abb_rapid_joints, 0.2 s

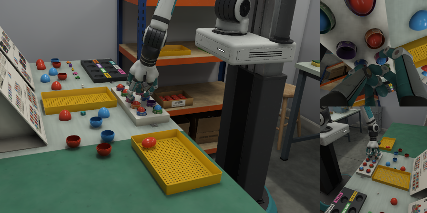R joints -24 33 124 -43 32 133, 476 84 63, 12 -34 -93, 32 -88 36, 20, tips 0 29 98, 31 -10 147, 5 -12 114, -6 -11 115, -31 -10 147. Torso joints 714. Camera 815 1249 527, -32 -86 -39, -94 33 5
MoveAbsJ [-23.6,33.2,123.9,-43.3,31.8,132.7], vmax, fine, tool0;
g_MoveTo 20.0;
Set_thumb [0.0,28.9,98.0];
Set_index [31.4,-9.9,146.9];
Set_middle [5.2,-11.8,114.4];
Set_ring [-5.7,-10.6,115.4];
Set_little [-30.8,-10.1,146.8];
Set_torso [713.8];

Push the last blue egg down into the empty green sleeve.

MoveAbsJ [-24.3,31.2,123.6,-40.0,33.7,127.4], vmax, fine, tool0;
g_MoveTo 22.3;
Set_thumb [0.0,28.0,100.2];
Set_index [31.5,-9.7,146.8];
Set_middle [-7.7,-12.9,101.6];
Set_ring [7.5,-13.1,103.0];
Set_little [-31.8,-10.3,147.4];
